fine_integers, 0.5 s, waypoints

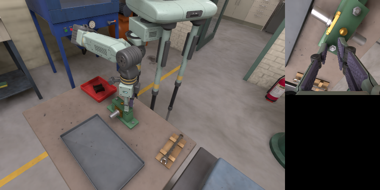R 475 396 111, 0 0 -100, -68 -73 0, 22. Base. Camera 687 808 620, -42 -60 -69, -86 50 8
47507,39581,11054,-29204,11572,-70,2190,0,0,0

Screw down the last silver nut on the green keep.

47513,39588,11369,-30659,6761,-66,2189,-15,-6,4
